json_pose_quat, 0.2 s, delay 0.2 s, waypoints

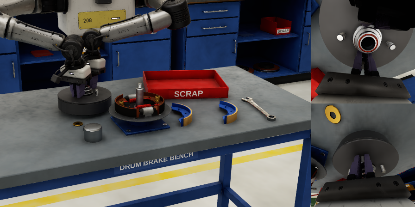R 429 -209 79, -9 9 -99, -72 -70 0, 11. L 366 -144 78, 9 -9 -99, -71 -70 0, 11. Base. Camera 2049 -641 682, -85 39 -36, 41 91 1
{"right": {"position": [0.429, -0.209, 0.079], "rotation": [0.024, -0.919, 0.388, 0.058], "gripper": 0.011}, "left": {"position": [0.366, -0.144, 0.078], "rotation": [0.023, 0.921, -0.384, 0.058], "gripper": 0.011}, "base": [0.000, 0.000, 0.000]}

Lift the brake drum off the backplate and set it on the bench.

{"right": {"position": [0.423, -0.199, 0.065], "rotation": [0.034, -0.917, 0.388, 0.083], "gripper": 0.000}, "left": {"position": [0.379, -0.154, 0.067], "rotation": [0.033, 0.922, -0.378, 0.079], "gripper": 0.000}}
